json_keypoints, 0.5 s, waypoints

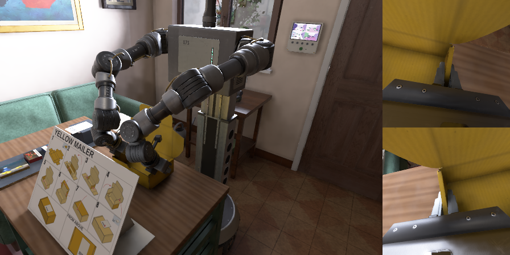R 431 -136 32, -65 -1 -76, -1 100 0, 9. L 426 74 38, -66 -1 -75, -1 100 0, 9. Base. Camera 997 585 629, -73 -51 -46, -59 81 4
{"right": {"points": [508.5, -134.7, 122.9, 430.7, -150.1, 31.7, 430.3, -121.3, 31.7]}, "left": {"points": [504.9, 75.1, 128.5, 425.8, 89.0, 38.1, 426.1, 59.6, 38.1]}, "base": [0.0, 0.0, 0.000]}

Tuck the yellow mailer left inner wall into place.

{"right": {"points": [505.6, -136.1, 103.9, 426.9, -156.5, 13.5, 426.3, -117.2, 13.7]}, "left": {"points": [505.7, 74.3, 125.9, 426.2, 87.5, 35.8, 426.6, 59.0, 35.8]}, "base": [-0.2, 0.0, 0.000]}
